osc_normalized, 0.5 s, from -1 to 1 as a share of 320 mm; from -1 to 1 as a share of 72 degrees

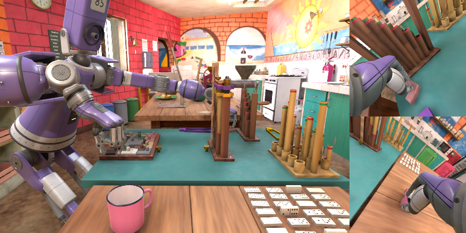R 426 -303 912, 0 0 -100, 99 14 0, 14, tips 15 26 124, 15 67 126, 6 43 74, -10 40 66. L 713 454 795, 11 0 -99, -99 -4 -11, 2, tips 15 -34 124, 16 -58 125, 7 -44 69, -10 -40 61. Base. Camera 749 -771 1128, -28 93 -22, 96 29 -1

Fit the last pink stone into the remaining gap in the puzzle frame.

[0.000, 0.000, 0.000, 0.000, 0.000, 0.000, 0.71, 0.000, 0.000, 0.000, 0.000, 0.000, 0.000, 0.000, 0.000, 0.000, 0.000, 0.000, 0.000, -0.008, -0.008, 0.079, 0.000, 0.001, -0.011, 1.00, 0.000, 0.000, 0.000, 0.000, 0.000, 0.000, 0.000, -0.001, -0.014, 0.000, -0.003, -0.009, 0.000, 0.000, 0.000]
